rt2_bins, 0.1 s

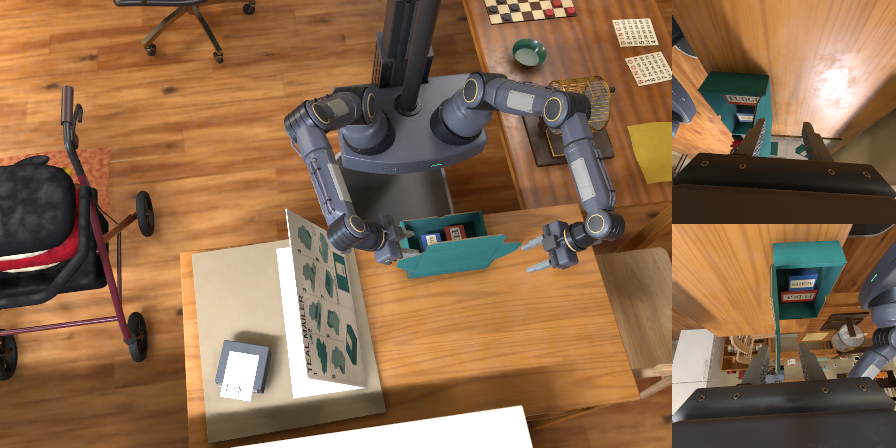R 551 -134 1109, -5 75 -66, -100 -6 0, 40. L 603 179 1032, -1 -56 -83, 100 -2 0, 50. Base. Camera 1101 -427 2575, -39 7 -92, 14 99 2

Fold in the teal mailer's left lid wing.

0 128 129 128 128 128 128 163 128 128 128 128 128 128 139 128 128 128
